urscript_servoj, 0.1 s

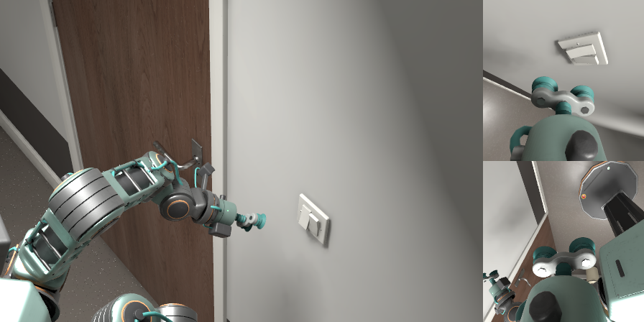R joints 148 13 80 96 66 -58 46, 390 12 1314, -3 23 -97, -61 -78 -17, 40. L joints 156 -17 -57 139 -51 22 -134, 478 414 1213, 82 21 -53, 57 -37 74, 40. Torso joints 714. Camera 547 -629 2506, -7 68 -73, 99 11 2
servoj([2.5755, 0.2307, 1.4037, 1.6810, 1.1523, -1.0193, 0.8017]) # right
rq_move(0) # right
servoj([2.7250, -0.3009, -0.9865, 2.4283, -0.8841, 0.3783, -2.3355]) # left
rq_move(0) # left
set_torso([0.714])

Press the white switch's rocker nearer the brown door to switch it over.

servoj([2.5744, 0.2327, 1.4049, 1.6837, 1.1516, -1.0171, 0.8033]) # right
servoj([2.7433, -0.2970, -0.9776, 2.4351, -0.8728, 0.3682, -2.3411]) # left
